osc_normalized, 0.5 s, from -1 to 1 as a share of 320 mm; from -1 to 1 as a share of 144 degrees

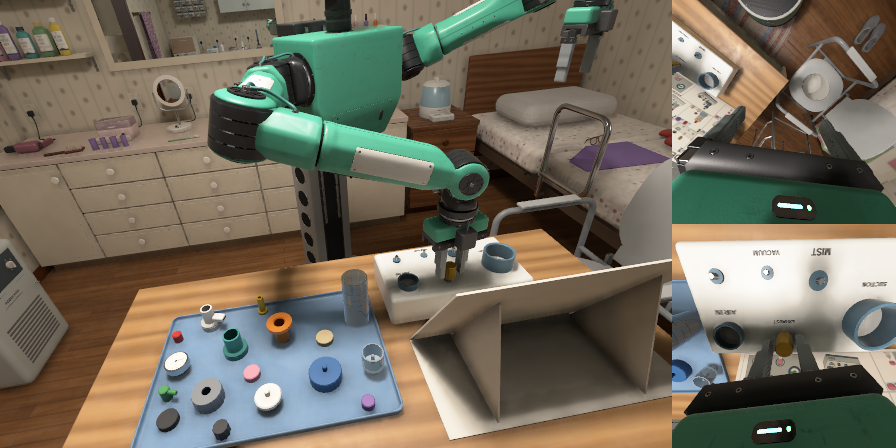R 615 -199 106, 0 0 -100, 35 94 0, 33. L 597 212 414, 0 0 -100, 0 100 0, 110. Base. Camera 927 -697 579, -69 49 -53, 62 78 -8

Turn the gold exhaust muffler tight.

[0.000, 0.000, -0.001, 0.001, 0.001, 0.313, 0.69, 0.000, 0.000, 0.000, 0.000, 0.000, 0.000, -1.00, 0.000, 0.000, 0.000]
